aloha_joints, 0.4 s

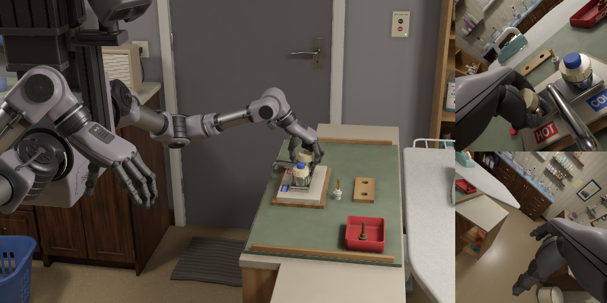R joints 50 96 120 -79 98 -150, 305 -370 416, 0 0 -100, 100 0 0, 96, tips 15 -12 123, 26 105 124, 5 106 125, -16 106 122, -40 102 103. L joints 17 52 94 51 -73 2, 536 547 77, 0 1 -100, -100 2 0, 45, tips 15 -16 124, 23 -76 126, 5 -77 125, -12 -43 56, -28 -40 51. Torso joints 674. Base. Camera 728 -1313 927, -21 89 -40, 98 21 -4
[0.297, 0.910, 1.646, 0.894, -1.269, 0.041, 0.47, 0.015, -0.016, 0.124, 0.023, -0.076, 0.126, 0.005, -0.077, 0.125, -0.012, -0.043, 0.056, -0.028, -0.040, 0.051, 0.871, 1.672, 2.090, -1.371, 1.716, -2.620, 1.00, 0.015, -0.012, 0.123, 0.026, 0.105, 0.124, 0.005, 0.106, 0.125, -0.016, 0.106, 0.122, -0.040, 0.102, 0.103, 0.674, 0.000, 0.000, 0.000]

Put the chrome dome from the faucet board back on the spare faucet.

[0.321, 0.936, 1.668, 0.916, -1.305, 0.060, 0.62, 0.015, -0.009, 0.124, 0.024, -0.083, 0.126, 0.005, -0.085, 0.125, -0.012, -0.042, 0.061, -0.027, -0.038, 0.056, 0.870, 1.672, 2.090, -1.371, 1.715, -2.620, 1.00, 0.015, -0.012, 0.123, 0.026, 0.105, 0.124, 0.005, 0.106, 0.125, -0.016, 0.106, 0.122, -0.040, 0.102, 0.103, 0.674, 0.000, 0.000, 0.000]
